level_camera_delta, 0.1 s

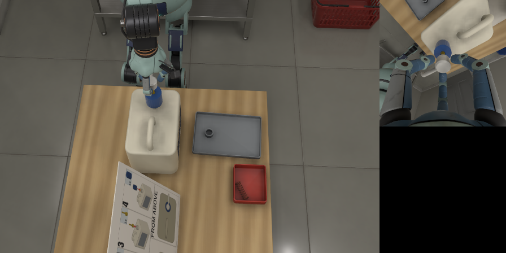R -112 1026 653, -1 100 1, -92 0 -40, 37, tips 0 -26 146, 24 13 146, -23 13 146. Camera 1310, 0 89 45, 100 1 0

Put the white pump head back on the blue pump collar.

R500500500500500500503t500499501i501501501m499501501
